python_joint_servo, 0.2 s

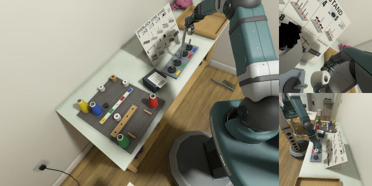R joints 90 58 68 15 -21, 62 -734 968, -22 -7 -97, 29 -96 0, 33, tips 15 22 124, 21 69 125, 4 69 125. Torso joints 719. Base. Camera 380 178 1636, 7 -55 -83, -99 4 -11
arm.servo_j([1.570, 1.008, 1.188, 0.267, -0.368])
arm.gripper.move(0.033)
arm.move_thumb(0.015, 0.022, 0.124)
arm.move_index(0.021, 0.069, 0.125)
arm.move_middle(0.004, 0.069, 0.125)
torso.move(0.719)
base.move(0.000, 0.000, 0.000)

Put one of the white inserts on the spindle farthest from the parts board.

arm.servo_j([1.582, 1.042, 1.193, 0.227, -0.370])
arm.gripper.move(0.018)
arm.move_thumb(0.015, 0.027, 0.124)
arm.move_index(0.021, 0.065, 0.125)
arm.move_middle(0.004, 0.068, 0.124)
